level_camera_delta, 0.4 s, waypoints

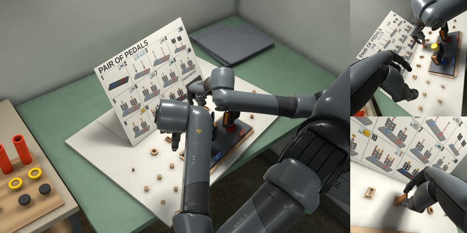R 80 974 1026, 0 100 0, -55 0 84, 3, tips 17 33 123, 25 60 125, 6 44 73, -13 41 65. L -1 829 746, 0 100 0, 10 0 -99, 31, tips 16 -14 123, 26 -79 125, 6 -43 75, -13 -40 67. Base. Camera 1045, 0 71 71, 100 0 0

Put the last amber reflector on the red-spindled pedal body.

R501489499500500500497t501507498i500494498m500500496r500500496 L500500500t500500500i500500500m500500500r500500499
